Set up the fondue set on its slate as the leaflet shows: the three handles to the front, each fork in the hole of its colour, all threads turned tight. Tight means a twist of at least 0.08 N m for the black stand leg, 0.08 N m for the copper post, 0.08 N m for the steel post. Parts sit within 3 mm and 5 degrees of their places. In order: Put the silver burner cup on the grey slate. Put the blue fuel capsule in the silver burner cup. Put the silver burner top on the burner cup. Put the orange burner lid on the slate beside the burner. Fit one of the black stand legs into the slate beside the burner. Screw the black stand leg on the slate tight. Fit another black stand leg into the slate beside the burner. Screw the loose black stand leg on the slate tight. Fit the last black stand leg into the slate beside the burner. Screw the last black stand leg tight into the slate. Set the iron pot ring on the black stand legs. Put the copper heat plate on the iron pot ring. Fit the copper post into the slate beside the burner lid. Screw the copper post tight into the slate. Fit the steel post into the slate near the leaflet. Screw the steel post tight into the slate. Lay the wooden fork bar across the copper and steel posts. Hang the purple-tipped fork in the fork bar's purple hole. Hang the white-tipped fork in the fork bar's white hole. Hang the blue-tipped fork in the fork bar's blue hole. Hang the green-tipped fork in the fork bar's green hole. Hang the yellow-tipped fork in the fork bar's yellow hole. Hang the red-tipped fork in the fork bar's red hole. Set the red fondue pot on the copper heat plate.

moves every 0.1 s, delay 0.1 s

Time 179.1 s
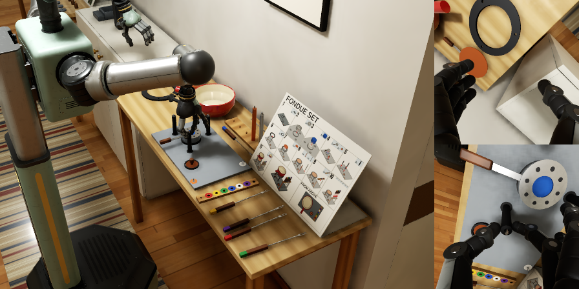C536 R470756626500600500558500582014t500483645i523578645m500515647r477578645e483656560 L409729769533594491415533541088t500554645i523448647m500448647r477448647e314668759

R499480498t500494500i500514492m500507500r500514492e495485497
R499482499t500496500i500517489m500505500r500514492e494481499
R499482499t500499500i500515489r500513491e493478500
R499484499i500511491r500512491e494482499
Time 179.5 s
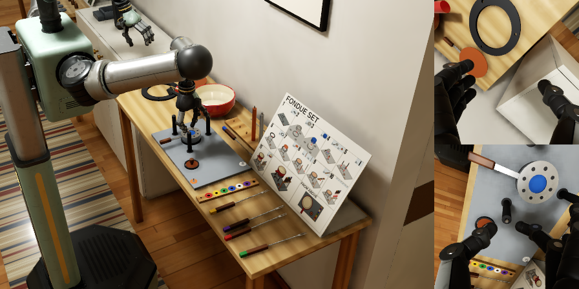C536 R470748626500600500558500582026t500477645i523590639m500520646r477589639e481650559 L409729769533594491415533541088t500554645i523448647m500448647r477448647e314668759

R500490499i500508494r500510492
hold
hold
hold
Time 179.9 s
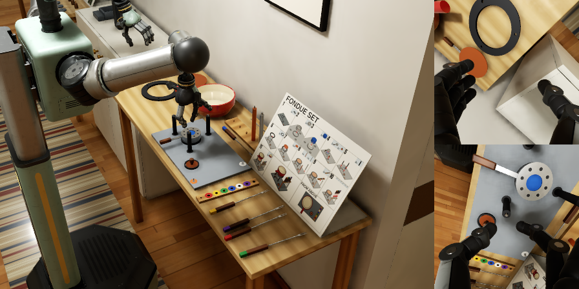C536 R470743626500600500558500582026t500477645i523602629m500521646r477601630e479646558 L409729769533594491415533541088t500554645i523448647m500448647r477448647e314667759

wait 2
Rt500497501m500503501
Rt500485504m500515504
Rt500469505m500533504
Rt500455501m500541501
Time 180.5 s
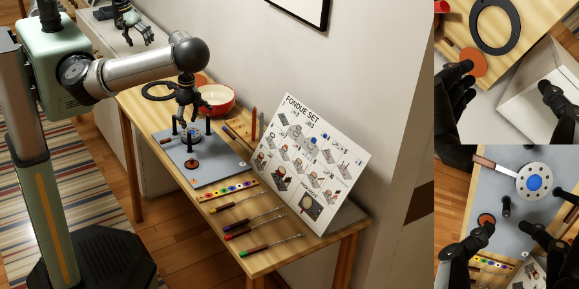C536 R470743626500600500558500582040t500471647i523602629m500529649r477602630e479646558 L409729769533594491415533541088t500554645i523448647m500448647r477448647e314667759

Rt500459497m500540497
hold
Rt500485496
Rt500493497m500504498
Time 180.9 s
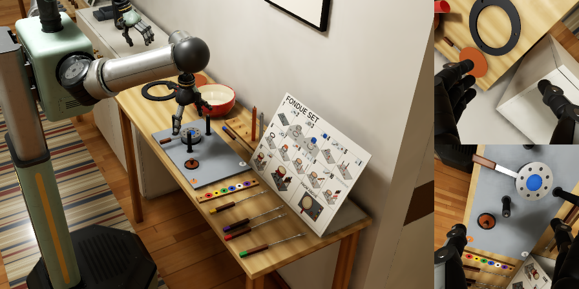C536 R470743626500600500558500582121t500431648i523602629m500570648r477602630e479646558 L409729769533594491415533541088t500554645i523448647m500448647r477448647e314667759

hold
Rt500498499 Lt500501500i500497500m500498500r500497500
Lt500506502i500484499m500493501r500484499
Lt500514502i500469495m500485501r500469495
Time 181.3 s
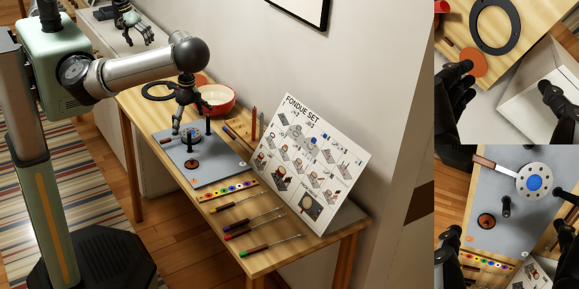C536 R470743626500600500558500582126t500426645i523602629m500574647r477602630e479646558 L409729769533594491415533541088t500554645i523448647m500448647r477448647e314667759

Lt500517501i500459487m500481500r500459487
Lt500517499i500466485m500485499r500466485
Li500478487r500478487
Li500490492r500490492
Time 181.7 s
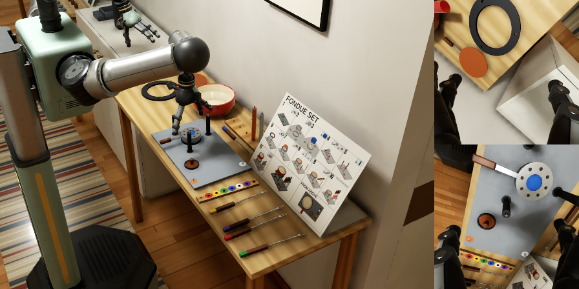C536 R470743626500600500558500582126t500424645i523602629m500574646r477602630e479646558 L409729769533594491415533541124t500570646i523408637m500429647r477408637e314667759

Lt500502499
Li500498498r500498498
Lr500496496 B502504500
Li500497498r500496496 B508514500
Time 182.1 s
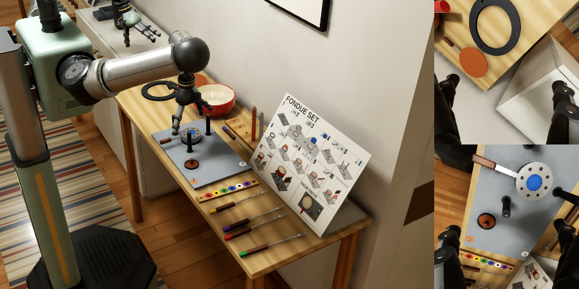C536 R470743626500600500558500582126t500424645i523602629m500574646r477602630e479646558 L409729769533594491415533541126t500575645i523401632m500426647r477401632e314667759

Li500496496 B516528500
Li500497498r500496496 B522540500
Lr500496496 B524544501
B523540501
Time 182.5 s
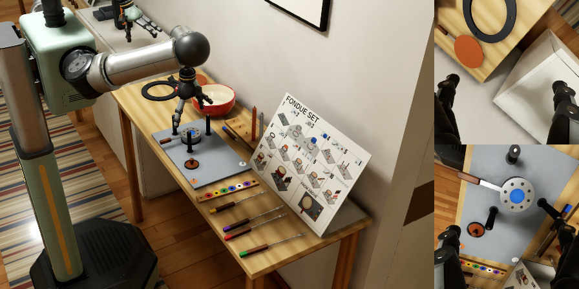C536 R470743641500600500558500582126t500424645i523602630m500574646r477602630e479646571 L409729784532594491415533541126t500576645i523397629m500426647r477401632e315667772

B518531501
B509517500
hold
hold
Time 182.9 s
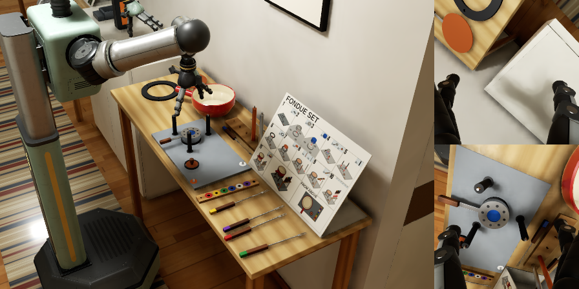C536 R470743656500600499558501582126t500424645i523602630m500574646r477602630e479646586 L408730799533594490415534540126t500576645i523398630m500426647r477401632e314667787

hold
hold
hold
hold
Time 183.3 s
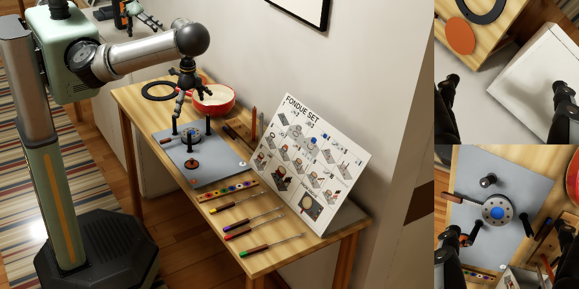C536 R470743653500600500558500582126t500424645i523602630m500574646r477602630e479646585 L408729796533594491415533541126t500576645i523398630m500426647r477401632e314667786

hold
hold
hold
R499501501500499500500m500499500 L501501497501501500500t500499500r500497497
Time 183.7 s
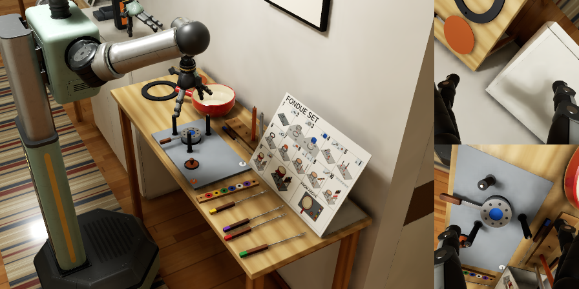C536 R469743654500600500558500582126t500424645i523602630m500574646r477602630e479646586 L408729797533594491415533541126t500576645i523398630m500426647r477401632e314667787

R493502513500493500500t500504500m500496500 L505506491503508500500t500496500m500504500
R487503526500484500500t500507500m500492500 L509510483506517500500t500493500m500507500
R484503532500470500500t500510500m500490500 L510512480510528500500t500490500m500510500
R484503533500458500500t500511500m500489500e499491539 L510511480512537500500t500489500m500511500
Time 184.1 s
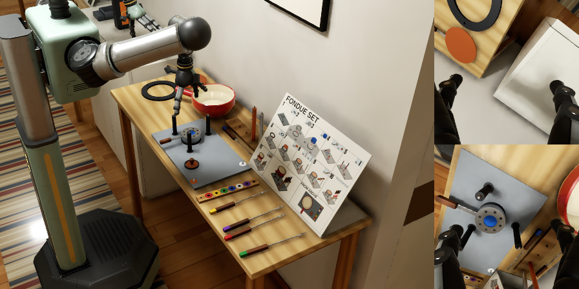C536 R467743660500600499547501588124t500428645i523602630m500570647r477602630e480645593 L410731793531595492421531553124t500572645i523398630m500430647r477401633e316667787

R484503530501452500500t500510500m500490500e496490537 L509509481513542500500t500490500m500511500
R486503528501449500500t500508500m500489500e496492533 L508508482513544500500t500492500m500511500
R487503526501449500500t500506500m500489500e495494531 L509508483513544500500t500494500m500511500
R487503525501449499500t500506499m500488500e493494531 L509509483513545501500t500494500m500511500
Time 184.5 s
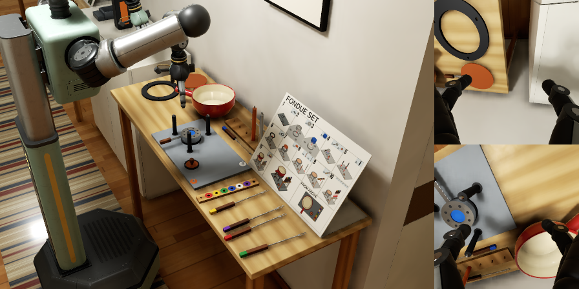C536 R459745675500600500471500596097t500440646i523602630m500555647r477602630e479642609 L415736784526596493474514596097t500560646i523398630m500445647r477401633e323664789

R487503525500451499500t500506499m500488497e492493530 L508509484512544501500t500494499m500511497
R487503526500451500500t500507499m500488492e490493531 L508509484510544501500t500493499m500511493
R487504525500450500500t500508500m500489488e489494530 L508510484510544501500t500492499m500511489
R487504525501449500500t500509500m500490487e488494529 L508511484510545501500t500491499m500511486
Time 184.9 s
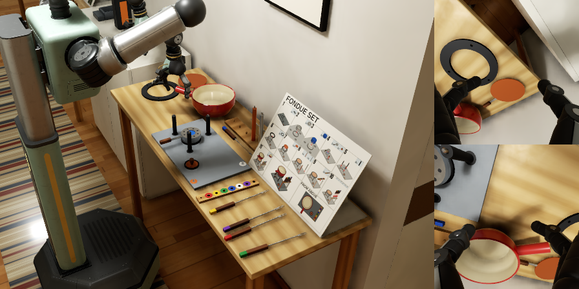C536 R454746687500600499414500551075t500447645i523602630m500539642r477602630e475640623 L419740778519598494539498592076t500553645i523398630m500459643r477401633e332661789

R487505525501449500500t500510496m500490491e487494528 L508511484509545502500t500491496m500510490
R488506525501450499500t500510493m500496495e485495529 L508510485508544502500t500490493m500504494
R488508525501450499500t500509490m500497498e484496529 L507512486507544502500t500491490m500504498e524491497
R487508525500450499500t500509487e483497529 L507513486507545502500t500490488e524492496
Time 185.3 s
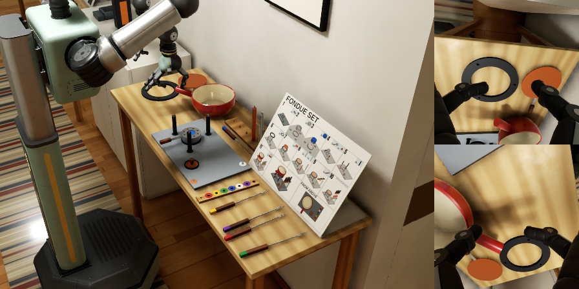C536 R448748698500600500403500476054t500458641i523602630m500530631r477602630e469637636 L422745772513599496588490546055t500542641i523398630m500470631r477401633e342657789

R487509524500450500500t500510489m500498500e482497528 L506513487506545502500t500490490m500502500e524494496
R487511524500449500500t500507497m500497499e481498527 L506514487505546502500t500494497i500499499m500503499e525495496
R489513523501450499500t500503503i500498502m500489496r500497503e480499527 L505516489505546503500t500498503i500501501m500510497r500498498e524496495
R488514522501449499500t500496502i500500499m500500501r500500499e479501526 L505517491504546503500t500504501i500499499m500500501r500496496e524498495
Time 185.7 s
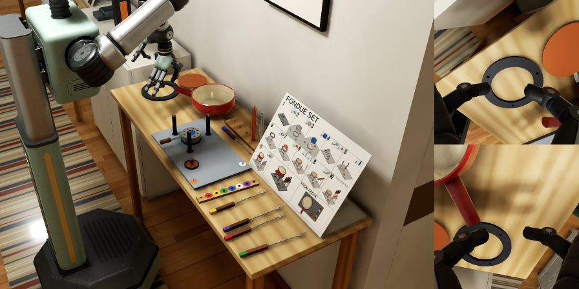C536 R443752709500600500446500416041t500469630i523602630m500527630r477602630e461636648 L425751767508600498597492479041t500532630i523399630m500473630r477401633e352655788

R489516522501450499500t500500498m500502501e484508524 L503519494503545503500t500500498m500498501e521499495
R488520523500451500500t500502497e494523522 L501521496503545503500t500498497e518506497
R487525526500457500500t500500499m500500499e498536523 L500525498502540502500t500500499m500500499e515514499
R487528526501466499500t500504498i500501499m500491496r500501499e497538522 L500529498501532502500t500496499i500501501m500508497r500498498
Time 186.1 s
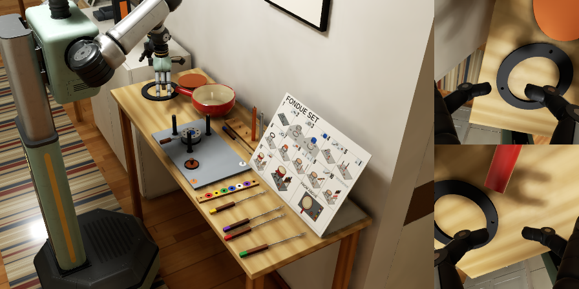C536 R439759718500600500509500400041t500468630i523599632m500527630r477599633e455641659 L426758765502600499569498427042t500532630i523399631m500473630r477402633e361656786

R490527520501479499500t500502499i500502498m500501500r500502498e497536518 L499528499501520502500t500500499i500498498m500499500r500495496
R494522510500491500500e500529510 L499522498501508501500t500498499i500498498m500500501e507514501
R498512502i500503498r500503498e501515504 L499512498m500495502r500496496
R499504499i500502498m500503501r500503498e501505501 L499504498500500499500r500496497
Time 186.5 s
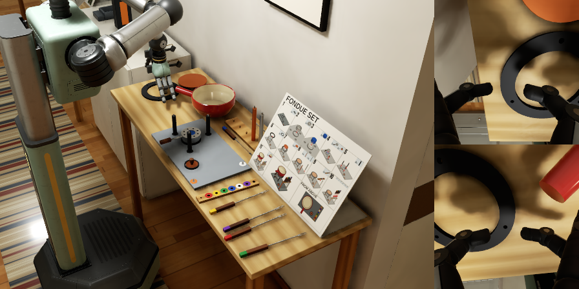C536 R435770728500600500542500409038t500470629i523597634m500526630r477597634e454657667 L426770765499600500542500409038t500531629i523399631m500475630r477400631e366662786

Ri500504497r500504497 Li500497497
Ri500504496r500504496
R500502499 L500502499
R500512498e503511500 L500510497
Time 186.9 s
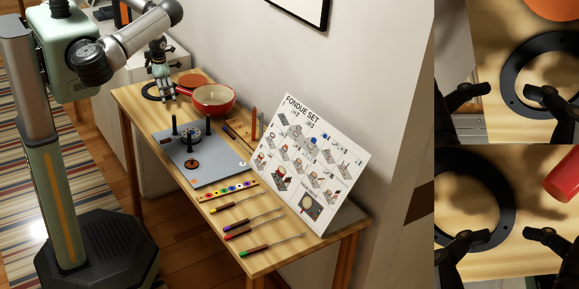C536 R434771727500600500541500409039t500471629i523601631m500528630r477600631e454658667 L426770765500600500542500409040t500530629i523399631m500472631r477398629e366663786

R499521497e506524500 L499519495
R499523497e506528500 L499522496
R500520498e504523500 L499518498
R500511499e502512500 L499510499
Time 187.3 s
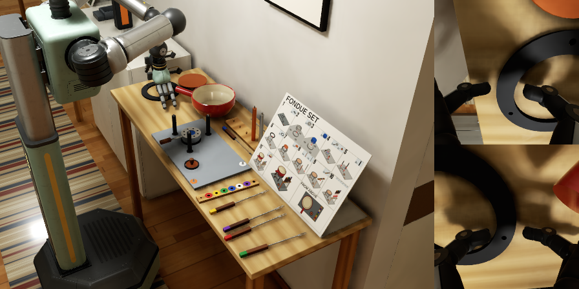C536 R434779727500600500541500409040t500471629i523602629m500528630r477602629e456667667 L426778764500600500542500409040t500530629i523399631m500472631r477397629e368666786

R499503498
hold
hold
R500501499
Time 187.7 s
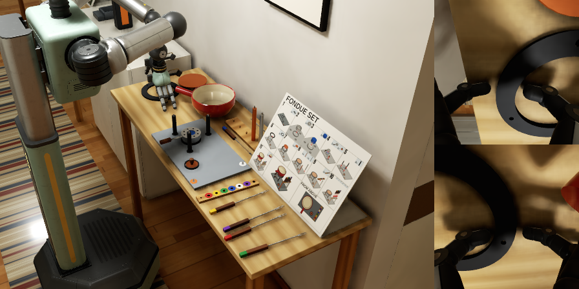C536 R434780727500600500541500409040t500471629i523602629m500528630r477602629e457670667 L426779764500600500542500409040t500530629i523399631m500472631r477397629e368667786

L500501499
R500501500
R500501500
hold
